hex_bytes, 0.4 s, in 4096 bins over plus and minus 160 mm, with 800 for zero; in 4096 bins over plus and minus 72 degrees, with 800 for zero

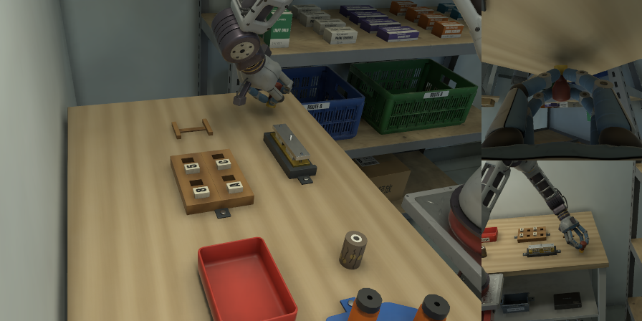R 102 449 942, 38 73 58, -84 0 54, 3, tips 19 -9 144, 18 10 144, -18 19 146, -18 -21 147. Base. Camera 1299, 4 57 82, 100 -6 0

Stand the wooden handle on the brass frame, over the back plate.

8CE80F8418C16EA8AAFFF800800800800800800800800800800800800800800800
